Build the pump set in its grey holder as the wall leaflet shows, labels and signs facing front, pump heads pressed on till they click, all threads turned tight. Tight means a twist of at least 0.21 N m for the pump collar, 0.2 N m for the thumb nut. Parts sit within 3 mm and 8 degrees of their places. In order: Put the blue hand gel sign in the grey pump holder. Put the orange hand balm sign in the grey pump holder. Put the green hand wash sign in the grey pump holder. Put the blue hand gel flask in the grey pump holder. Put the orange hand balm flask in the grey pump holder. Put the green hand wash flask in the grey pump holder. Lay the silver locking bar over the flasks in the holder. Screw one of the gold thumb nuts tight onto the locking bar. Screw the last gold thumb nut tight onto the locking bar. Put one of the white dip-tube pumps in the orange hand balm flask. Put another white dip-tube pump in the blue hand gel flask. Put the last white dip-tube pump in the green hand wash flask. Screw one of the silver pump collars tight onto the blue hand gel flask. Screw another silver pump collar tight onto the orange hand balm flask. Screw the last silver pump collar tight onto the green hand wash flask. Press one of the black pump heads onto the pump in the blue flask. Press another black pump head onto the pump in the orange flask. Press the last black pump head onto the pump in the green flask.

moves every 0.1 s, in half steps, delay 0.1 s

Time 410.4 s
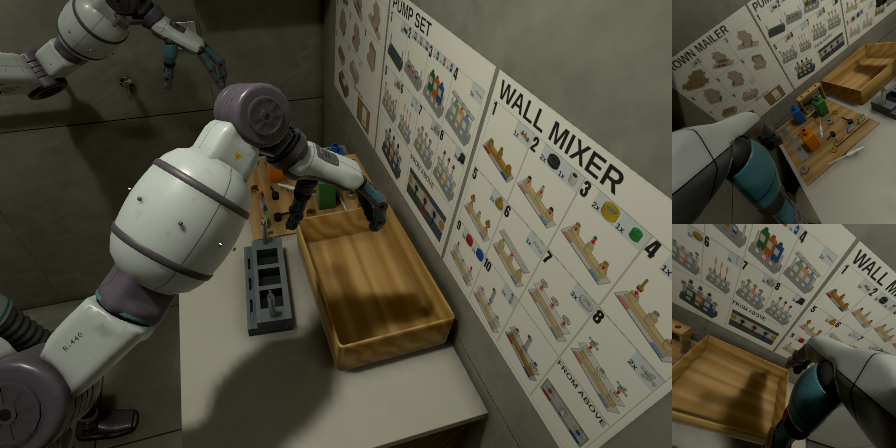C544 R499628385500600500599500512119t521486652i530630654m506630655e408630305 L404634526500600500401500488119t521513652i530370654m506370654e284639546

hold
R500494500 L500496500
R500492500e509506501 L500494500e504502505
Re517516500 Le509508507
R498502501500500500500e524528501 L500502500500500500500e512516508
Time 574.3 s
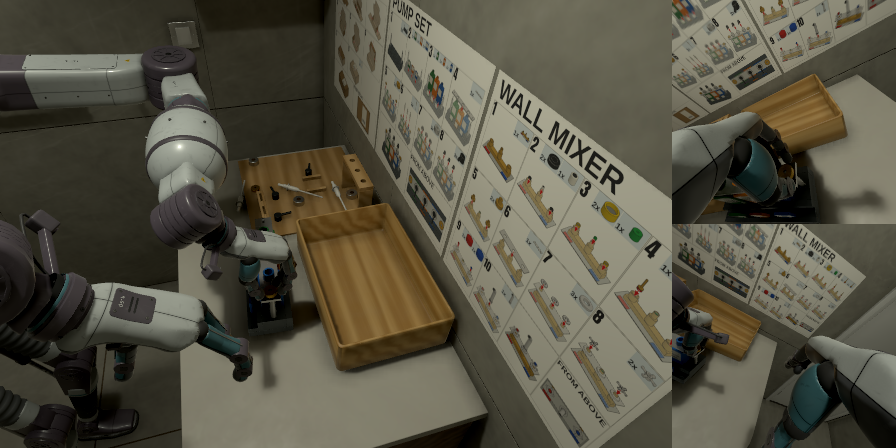C544 R452626315501600501599499512119t521486652i530630654m506630654e366636237 L468672378500600497419498441021t521462654i534420654m509422655e409607474

L499498503502586499500t501495499i499501500m500503499
L498500505500612500500t502491497i499502499m500506497
L500498504497614499500t501486497i499503499m500508498e460490604
L501498502496608500500i499505498
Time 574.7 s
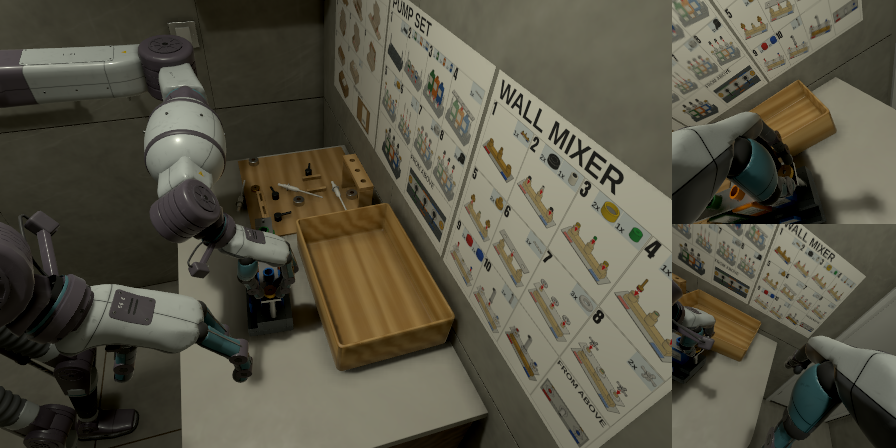C544 R452626315501600501599499512119t521486652i530630654m506630654e366636237 L468672378500600501401500487018t523460653i533421655m509422654e404602488

L501498502496600500500t499488497e462492578
L503498501496588500500
L503496501496578500500t498489497e480490536
L502498499494562500500t499491498i500504499m500505498
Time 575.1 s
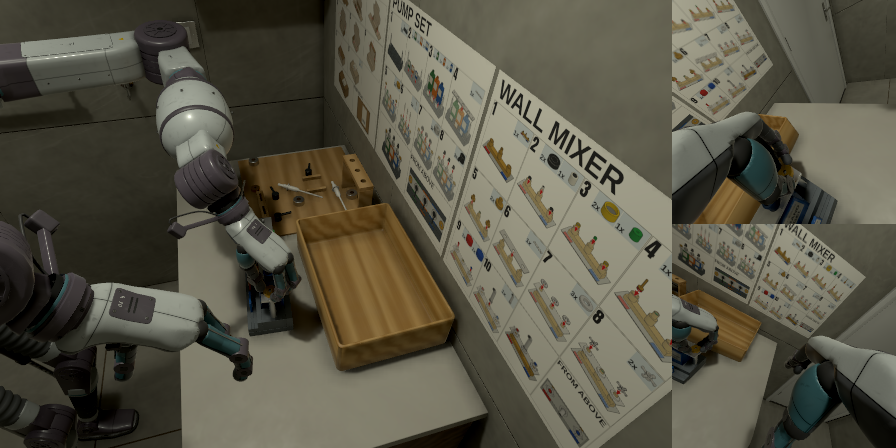C544 R452626315501600501599499512119t521486652i530630654m506630654e366636237 L468672379500600502415499552017t523460654i533422654m509423655e399600499

L502498499496512500500t500497499i500501500m500502499e493514509
L500498500498458501500t501500500i500499500m500499500
L499500498501428502500
L499502496501414502500t500501500i500499500m500499500
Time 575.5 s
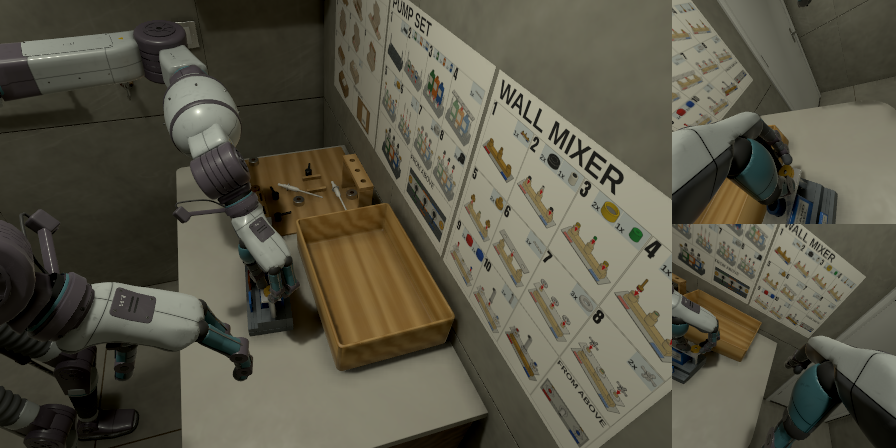C544 R452626315501600501599499512119t521486652i530630654m506630654e366636237 L468671379500600500414500551020t522461654i534421654m509421655e399603498

L500502496502404499500i500499500e532510440
L501504497502394499500t500503500i500496500m500497500
L501502497504388500500t499499499i500498500m500502499e543510399
L500502496505384502500m500506499
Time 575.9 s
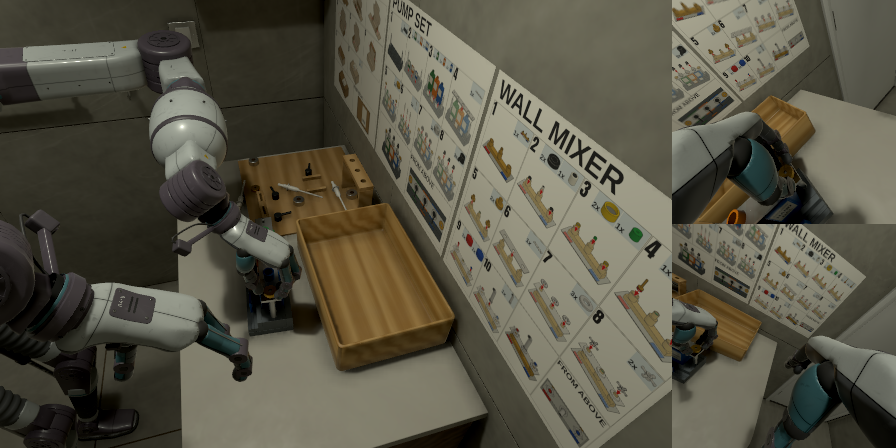C544 R452626315501600501599499512119t521486652i530630654m506630654e366636237 L468672379500600498401499484024t522463654i534418654m509419655e406606484

L500498496507384501500i500499500e541498378
L499502496507416501500t500499500m500505500e529482406
L499498496506460500500t501497499i500501500m500502499
Lt502492498i500503499m500504497
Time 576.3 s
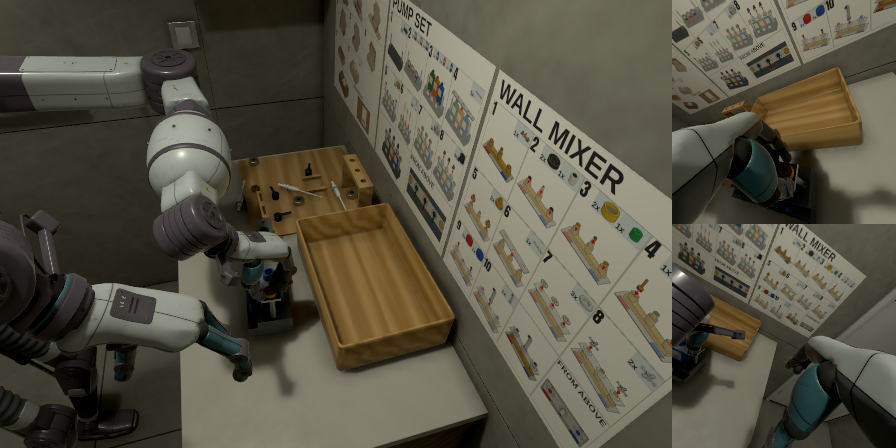C544 R452626314501600501599499512119t521486652i530630654m506630654e366636237 L468671378500600499432499426023t521463653i534417654m509423656e411605468

L498502501t502488497i499505499m499506496
Li499504499m499507497
L502500499500532500500t500491498e494484528
L501502502500576500500t500493499i500502500m500504499
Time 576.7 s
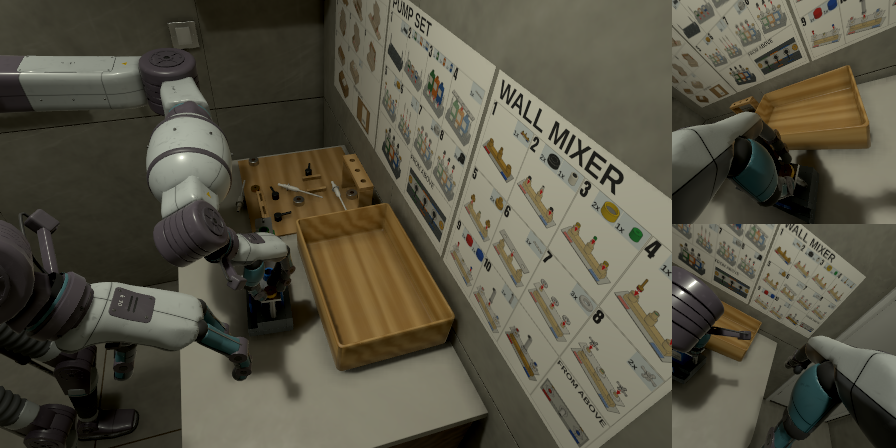C544 R452626315501600501599499512119t521486652i530630654m506630654e366636237 L468671378500600500432500426018t522460653i533420654m508423654e411604469

L501500504497606499500t500493498e468470603
L500500504497616499500t501491497m501505498
L501500502496614500500t501490497i500502499e458484605
L503500501496606500500m500505498
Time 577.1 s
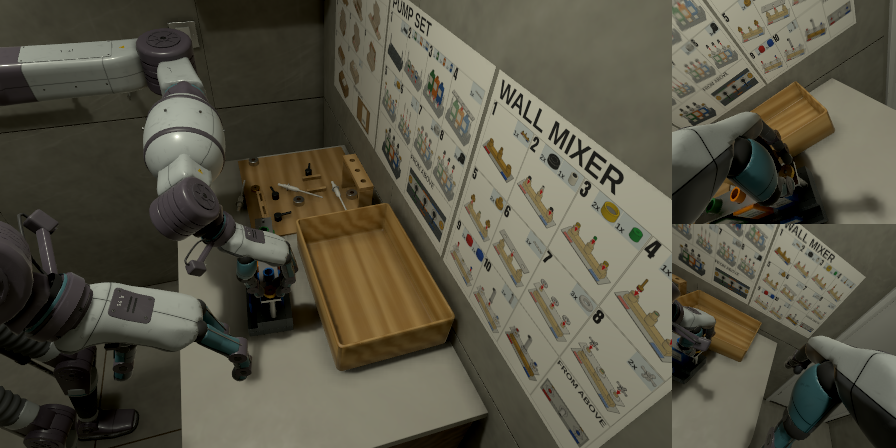C544 R452626315501600501599499512119t521486652i530630654m506630654e366636237 L468671379500600502400500491018t522460653i534420654m509423654e404599488

L502498499494596500500t499491498i499504499m500506498e466478570
L502498499494584500500e474472547
L501496497496576500500
L501500497496558500500t500493498i500502499m500504498
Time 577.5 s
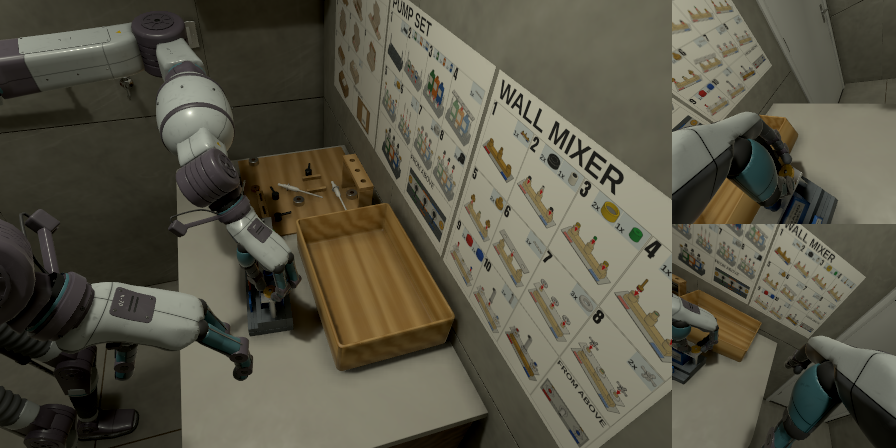C544 R452626315501600501599499512119t521486652i530630654m506630654e366636237 L468672379500600502415499553017t522460653i533421654m509424654e399594498

L499500498496508500500t500498500i500501500m500501500e494540511
L499500498496454501500t501500500i500499500m500499500e500554500
L499502498498424501500t501500500i500498500
L499502496502412499500t501501500i500498500m500499500
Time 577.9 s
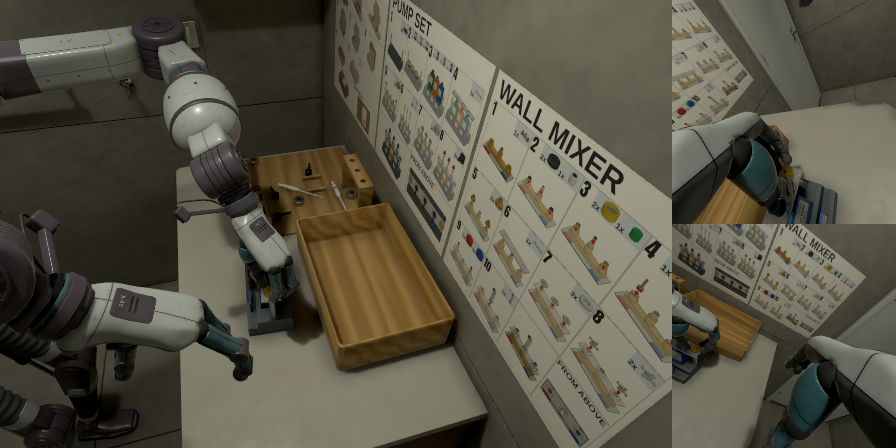C544 R452626315501600501599499512119t521486652i530630654m506630654e366636237 L468671379499600500413500550020t521461653i533421654m509422655e399602498

L499504496503402501500i500498500
L500502496503394501500t501502499i500497500m500498499e541510414
L501502497504388500500t500501500i500498501m500500499
L501500497506384500500i500502501e542516384
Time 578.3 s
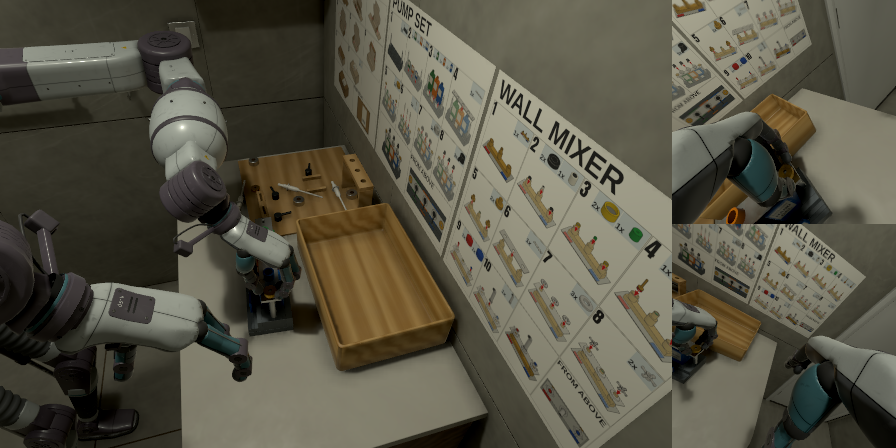C544 R452626315501600501599499512119t521486652i530630654m506630654e366636237 L468672379499600498402499483023t522463653i533418654m509420654e406605484

L500500496506388500500t500502501i500502501m500499501e536512382
L500498496506456498500t500501500i500505500e517486446
L500500500504544499500i500505500e491470532
L499498507502598499500i500505500
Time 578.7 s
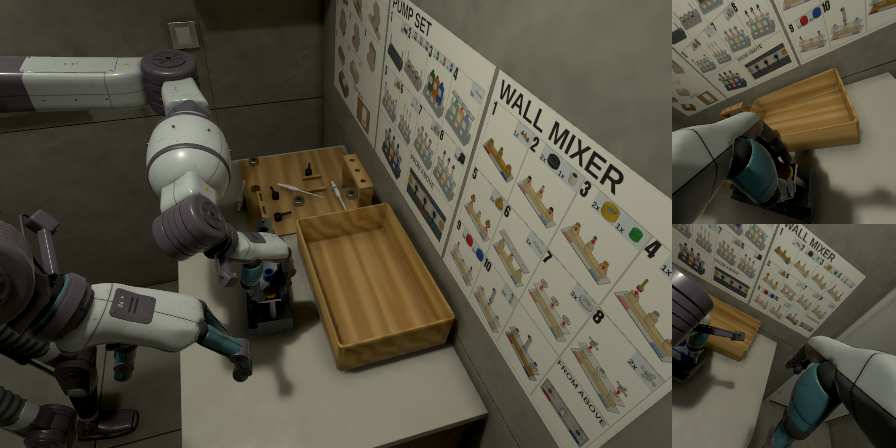C544 R452626314501600501599499512119t521486652i530630654m506630654e366636237 L468672378500600499421500439024t522464653i533421655m509419655e409604474

L497498508499612498500i500505500e463476606
L498500505497610499500i500501500m500502499
L501498502496606500500t500495499i500504499m500503499e460488589
L500498500494596500500t501491498i499506498m500505498
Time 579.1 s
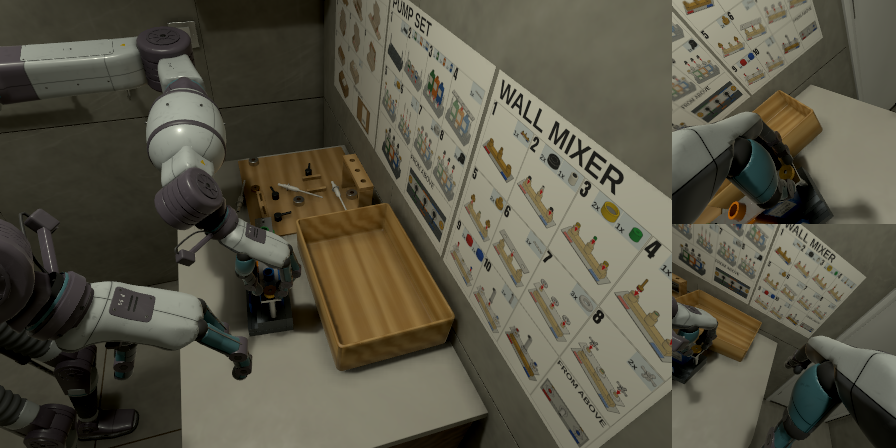C544 R452626315501600501599499512119t521486652i530630654m506630654e366636237 L468672379500600502400500502024t522464653i534422656m509419655e404601489

L500496500494584500500t501489497i499508497m500505498e472492552
L501496502494576500500
L501496502496550500500t500494499i499504499m500503499e489508520
L501500502496494501500t499500500i500500501m500501500e494546507
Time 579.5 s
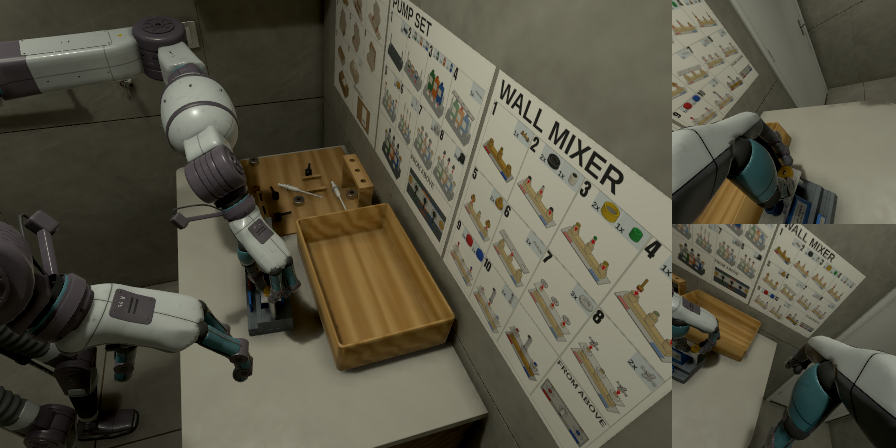C544 R452626315501600501599499512119t521486652i530630654m506630654e366636237 L468672379500600501424499565017t522461652i534425654m509422654e398600500

L500502500499444503500t499502500i500499500m500499500e503554490
L500502500500418500500t500502500i500499500m500499500
L500502500502408499500t500502500i500498500m500499500
L499502498502400499500t500502500m500498500e534512430
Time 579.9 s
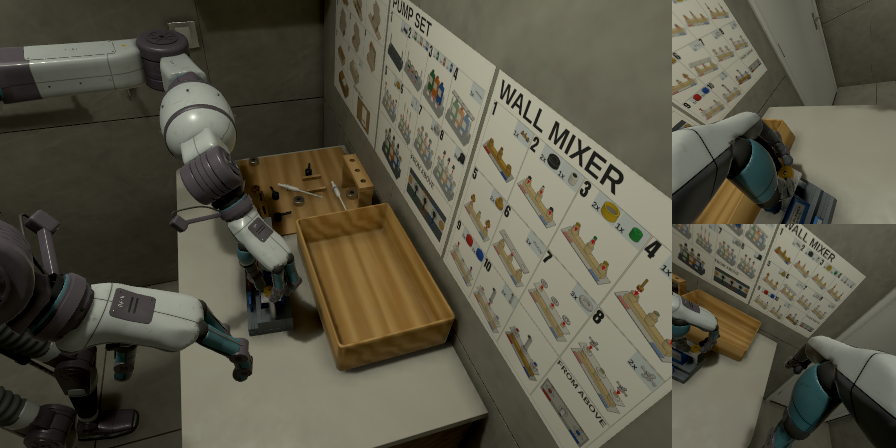C544 R452626315501600501599499512119t521486652i530630654m506630654e366636237 L468671379500600499405500532021t522463652i534422655m509421654e400608495

L499504498503392501500t500503500i500498500m500497500
L501502497504386500500t500500501i499502499m500502500e545514391
L501502497507382501500t500497500i499503499m500504500e542510380
L500498496506404500500t500496501i499502500e533500394
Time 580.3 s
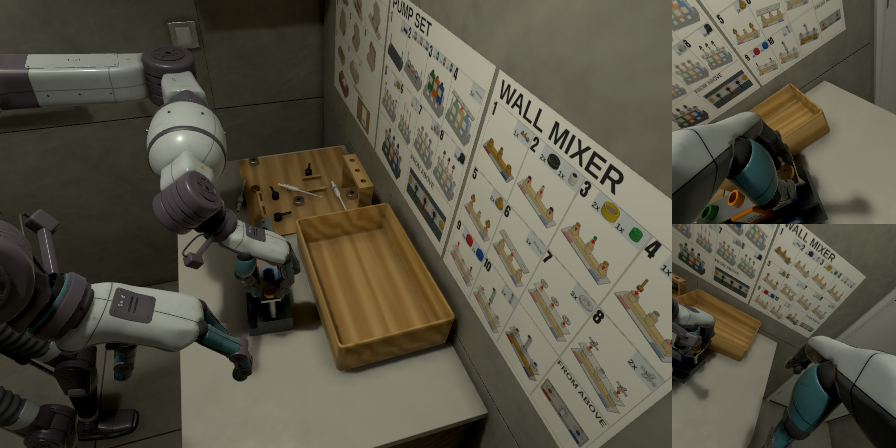C544 R452626315501600501599499512119t521486652i530630654m506630654e366636237 L468672379500600498410499457024t521465653i534421655m509420654e408611477

L500498496506484498500t500496500i500501500m500504500
L498500501504564499500t501500500m500501500e487472553
L498498505500606500500t500496499i500503499m500503499
L498498505497614499500t500492497i499505498m500504498e461476606
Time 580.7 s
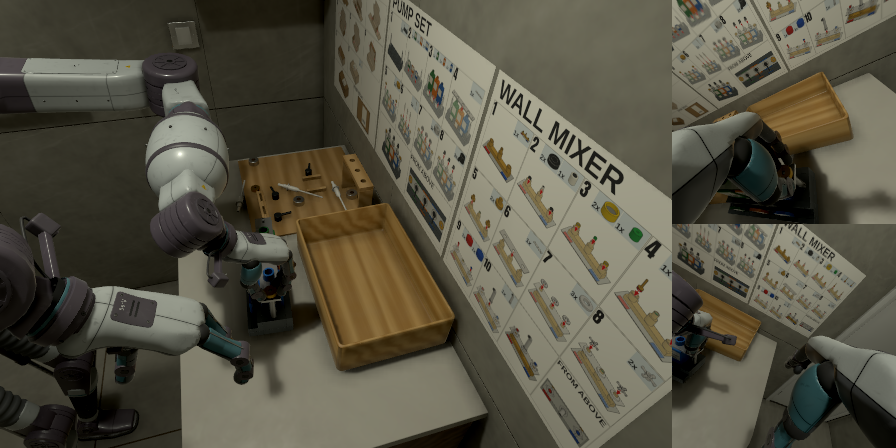C544 R452626314501600501599499512119t521486652i530630654m506630654e366636237 L468672378500600501409500459021t522463653i534422655m509422655e407607481

L499500503496610500500t500489497i499506498m500505498
L500498500496602500500t500489497i499507498m500505498e461486585
L501498502496592500500i499508498
L501496502496580500500
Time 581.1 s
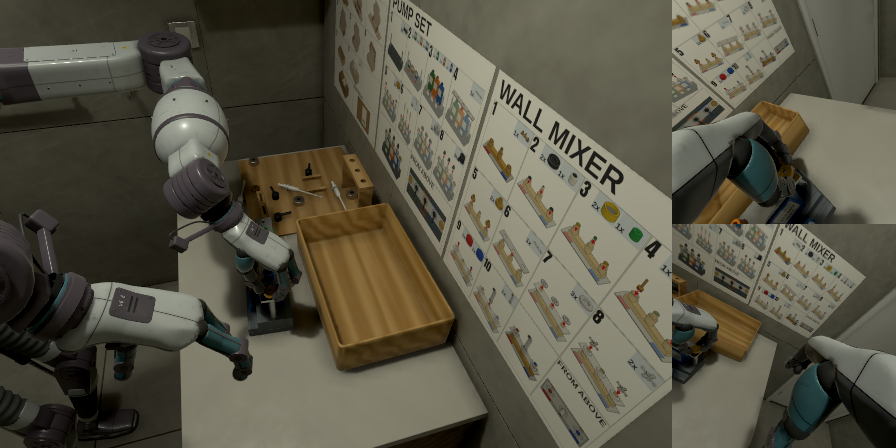C544 R452626315501600501599499512119t521486652i530630654m506630654e366636237 L468672379500600502406499533018t522461653i534423654m509422654e400604497

L503496501494574500500t500491498i499506499e483494528
L502496499494536502500t500496499i499503499m500502499e491508515
L500498500496478501500t501500500i500499500m500499500
L497502499498436501500t500501500
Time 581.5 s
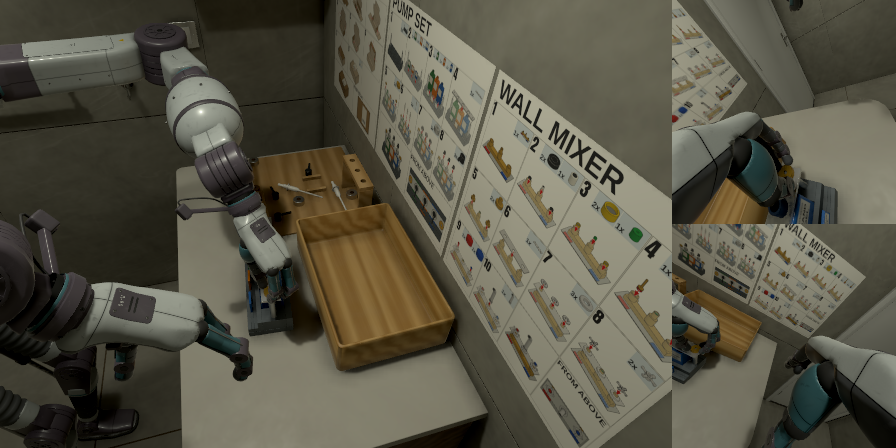C544 R452626315501600501599499512119t521486652i530630654m506630654e366636237 L468671379500600501424499565018t522461653i534423655m509423654e398605500

L499502498500418500500i500499500
L499504498503406501500t500502500i500499500m500499500
L501504497503398501500t500502500i500498500m500499500e538510424
L501502497504390500500t500503500i500497500m500497500
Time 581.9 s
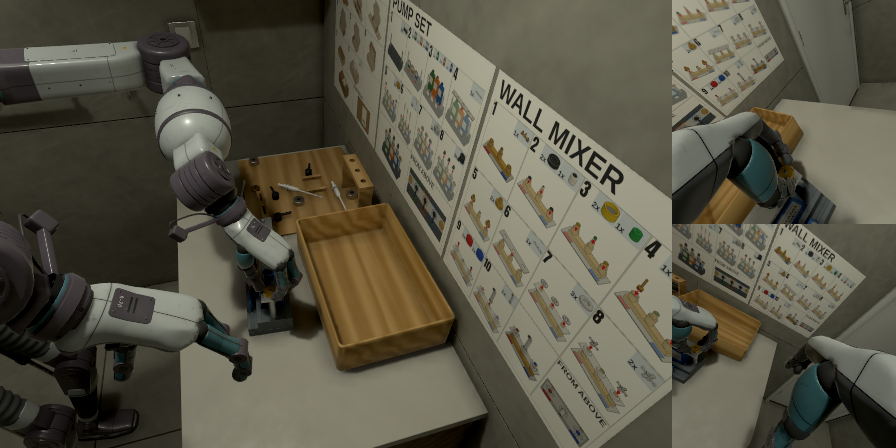C544 R452626315501600501599499512119t521486652i530630654m506630654e366636237 L468671379499600499401499511022t522463653i534421655m509420654e403608491

L501500497504384500500t500498500i499501500m499500500e544514390
L500498496504382500500t500496500i499501500e539512378
L500500496506418500500m500501500e530482408
L499500498506502500500t500499500i500501500e506460489
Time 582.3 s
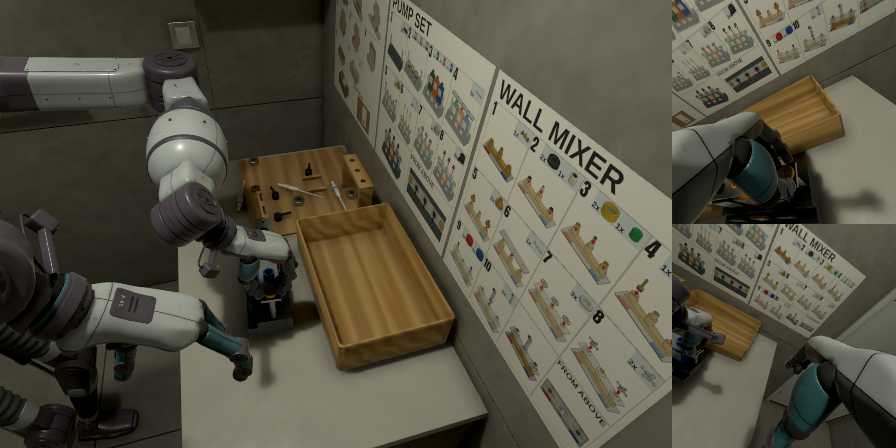C544 R452626315501600501599499512119t521486652i530630654m506630654e366636237 L468672378500600497422498437022t521462653i533420655m508420654e410610472

L499500503504576499500t501496499i500504499m500502499e481474566
L499498507499610498500t501492497i500505498m500505498
L499498507497614499500t501491497i499505498m500505498e459494607
L500496504496608500500t499491498i499505499m500505499
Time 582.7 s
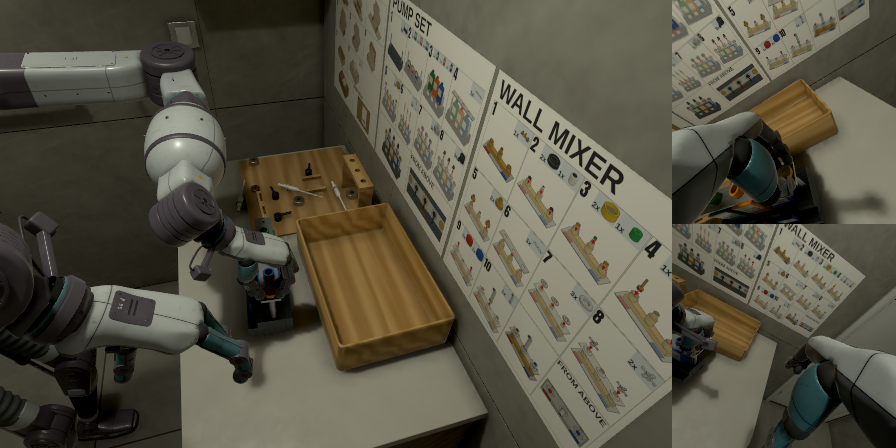C544 R452626314501600501599499512119t521486652i530630654m506630654e366636237 L468672378500600501404500473019t523460653i534422654m509420654e407606482

L501496504496600500500e461488580
L503496503496590500500i499506499
L503494503496580500500
L503496503496570500500e485496528
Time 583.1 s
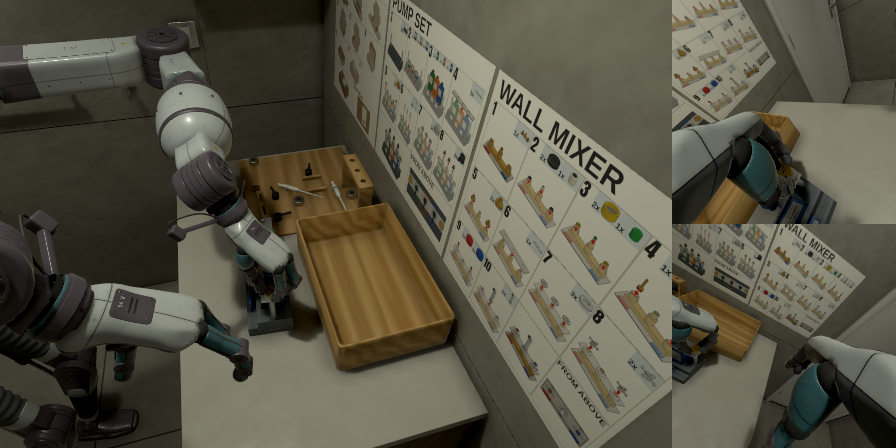C544 R452626314501600501599499512119t521486652i530630654m506630654e366636237 L468672379500600502410499543018t523460653i533423654m509421654e400603497

L503496501496524500500t500496499i500502499m500502499e493508514
L503498501496468501500t500501500i500499500m500499500
L502498499498432501500
L502498499500416500500t500501500i500499500m500499500
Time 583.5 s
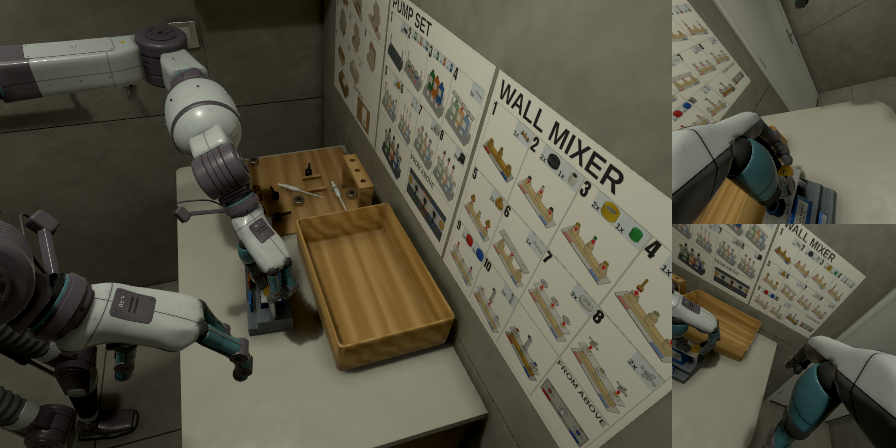C544 R452626315501600501599499512119t521486652i530630654m506630654e366636237 L468672379499600500415500553020t523461653i534422655m509420654e399605499

L499502498503406501500t500501500i500499500m500498500
L499504496504396500500t500502500i500497500m500497500e539510420
L500504496504390500500t500503500i499497500
L500502496504386500500t499497500i500501500m500504500e542514386
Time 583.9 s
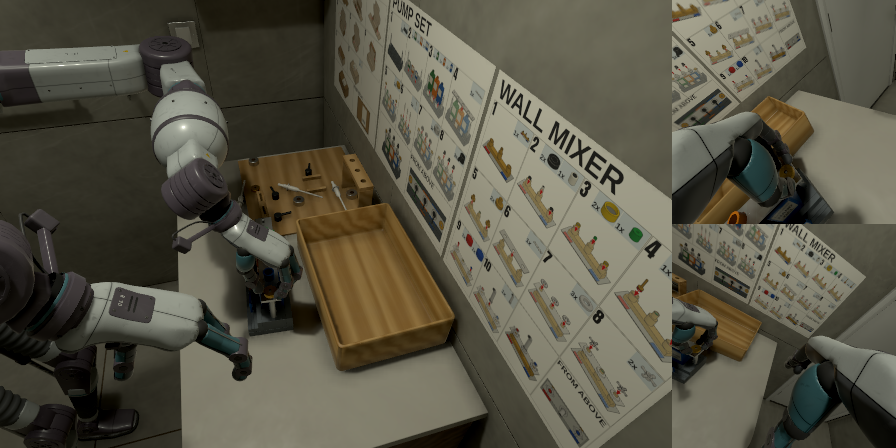C544 R452626315501600501599499512119t521486652i530630654m506630654e366636237 L468671379500600498401499488024t523463653i534420655m509418654e405609485

L500502496505384502500t499495500i500501500e539506378
L499500496507408501500t499495500i501500500m500505500e532484399
L499500496507452501500t500501500i500499500m500505500
Lt501498499i500502500m500502499
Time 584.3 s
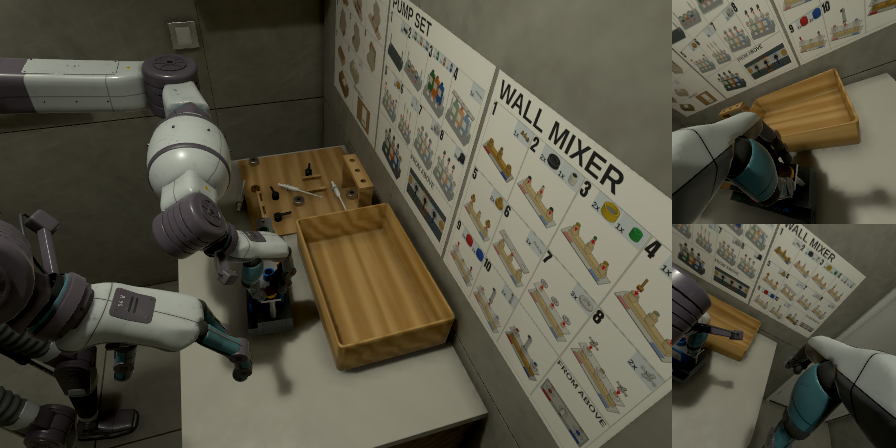C544 R452626314501600501599499512119t521486652i530630654m506630654e366636237 L468671378500600498432499426021t520462654i534420655m509421655e411608468

Lt502493498i499504499m500504498
Lt502487497i499506498m500505497
L500500500500526500500t501493498i500503499m500503498
L500500500499568498500t501492498m500503499e483474565
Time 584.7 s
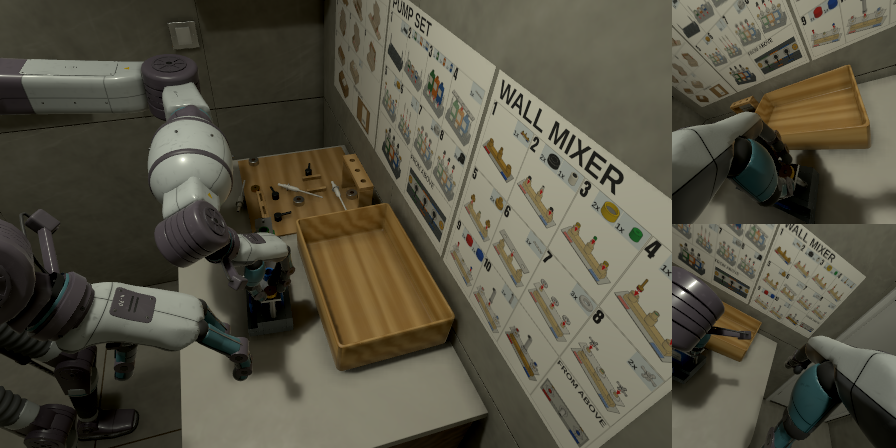C544 R452626315501600501599499512119t521486652i530630654m506630654e366636237 L468672378500600500434500425019t521461653i534421654m509423654e411608467

L501500504497602499500
L500498504497614499500t501491498i499503499m500504499e462472610
L501500504496614500500t501490497i499503499m500505498
L503498501496608500500t500489497i499504499e458486594
